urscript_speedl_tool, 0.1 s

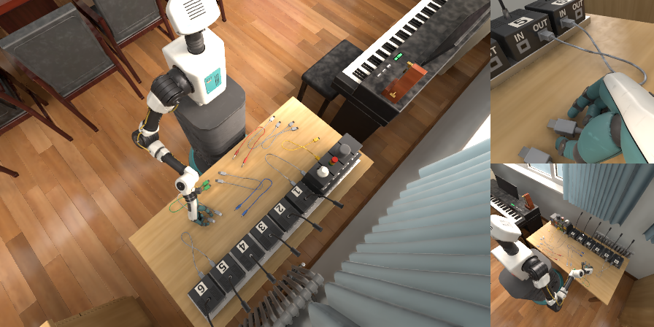R -183 1185 144, 66 70 -26, -36 0 -93, 16, tips 15 25 125, 15 69 126, 6 44 74, -10 40 66, -21 39 59. Base. Camera 1199, 0 94 35, 100 0 0

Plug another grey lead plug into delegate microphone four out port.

speedl(in_tool([0.000, 0.000, 0.000, 0.00, 0.00, 0.00]), a=5)
rq_move(228)
set_thumb([0.006, 0.062, 0.008])
set_index([0.001, -0.046, 0.000])
set_middle([0.000, 0.000, 0.000])
set_ring([0.000, 0.000, 0.000])
set_little([0.000, 0.000, 0.000])
set_base([0.000, 0.000, 0.00])
